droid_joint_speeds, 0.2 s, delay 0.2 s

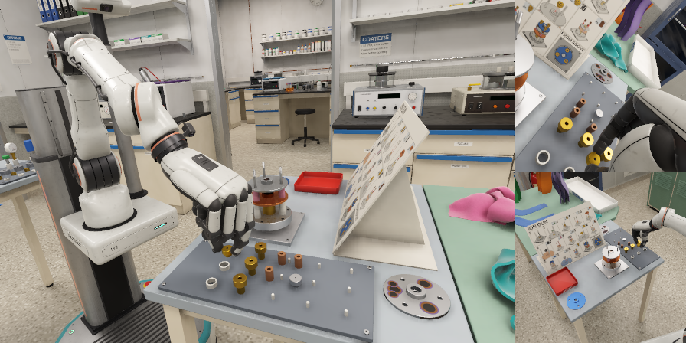R joints 8 10 103 15 40 -55, 678 -19 66, 2 -5 -100, 95 32 1, 7, tips 22 47 175, 22 85 177, 10 64 89, -15 61 80, -31 59 72. Torso joints 378. Base. Camera 1050 -327 373, -64 70 -33, 75 65 -7

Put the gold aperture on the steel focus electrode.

[-0.25, -0.17, -0.17, -0.12, 0.46, -0.23, 1.00, 0.000, 0.000, 0.000, 0.000, 0.000, 0.000, 0.000, 0.000, 0.000, 0.000, 0.000, 0.000, 0.000, 0.000, 0.000, 0.000, 0.000, 0.000, 0.00]
